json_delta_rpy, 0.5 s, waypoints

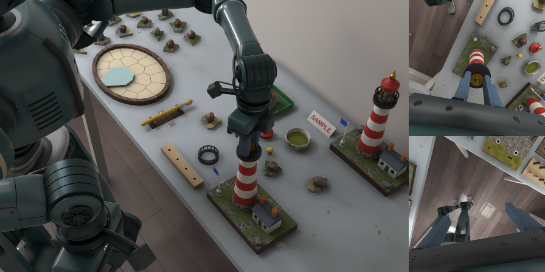R 347 -333 1176, 0 0 -100, 0 -100 0, 110. L 480 108 1025, -1 0 -100, 38 93 0, 25. Base. Camera 583 -626 1850, -18 66 -73, 97 26 -1

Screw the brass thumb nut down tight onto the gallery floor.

{"right": {"position": {"x": -0.1, "y": 0.1, "z": 0.1}}, "left": {"position": {"x": 0.6, "y": 0.1, "z": 0.4}, "rotation": {"roll": 0.2, "pitch": -0.2, "yaw": 63.2}, "grip": 0.36}, "base": {"forward": -0.6, "left": -0.1, "turn_left": 0.0}}
